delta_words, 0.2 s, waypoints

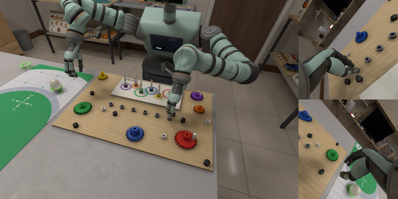R -278 355 543, 0 100 0, -29 0 -96, 27, tips 12 19 104, 20 59 105, 6 59 106. L 95 429 408, 1 100 0, 29 0 96, 1, tips 13 -31 105, 20 -44 106, 6 -45 106. Base. Camera 482, 2 67 74, 100 -3 0

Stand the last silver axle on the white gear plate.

R right 0 tipaway 0t500500500i500500500m500500500 L right 0 close 1t500497499i500501499m500500499
